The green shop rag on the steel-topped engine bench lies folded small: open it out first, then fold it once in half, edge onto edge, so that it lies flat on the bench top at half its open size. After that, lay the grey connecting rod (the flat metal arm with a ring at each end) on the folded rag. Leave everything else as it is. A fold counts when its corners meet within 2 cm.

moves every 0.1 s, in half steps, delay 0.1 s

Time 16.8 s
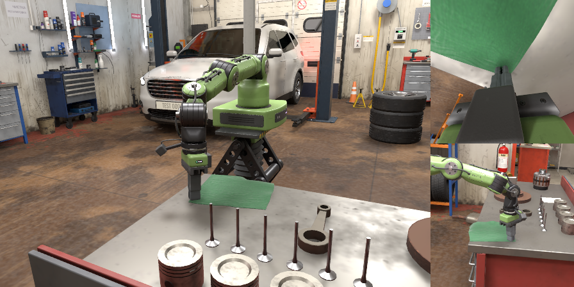C517 R480600457497600493533494406004e503521518

R498502504
hold
hold
hold
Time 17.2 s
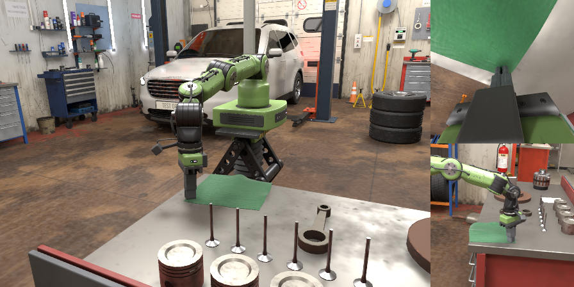C517 R478600458497600493530494405004e502521519

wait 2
R504482507500510500500
R510464510502524499500
R520466514501550497500
R528484521504576495500
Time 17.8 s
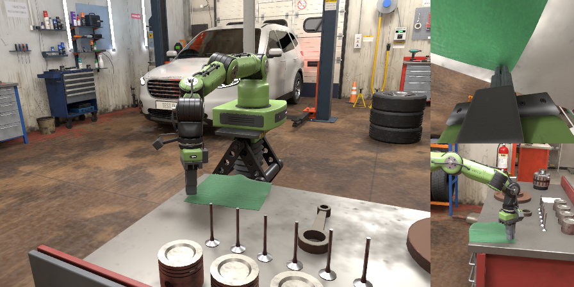C517 R480596459497600494518494402004e503516518

R533494522504588495500
R533496522504588495500
R532502523503584494500
R526508522503576494500
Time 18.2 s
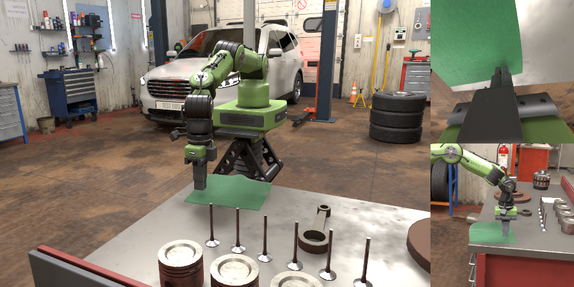C517 R486595463498600498457497410004e509506517

R517522513502548496500
R508532507
R502524503
hold
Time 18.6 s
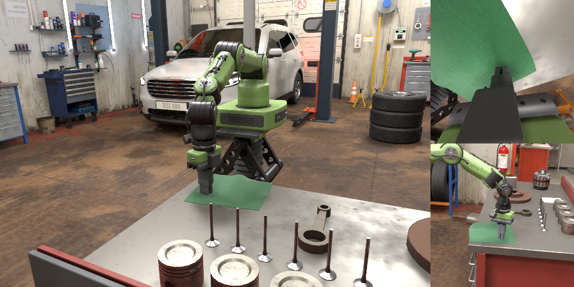C517 R489600466500600500433500426004e509506517

hold
R482502505500504500500
R463502507500508500500
R449502508500512500500
R448502509500512500500
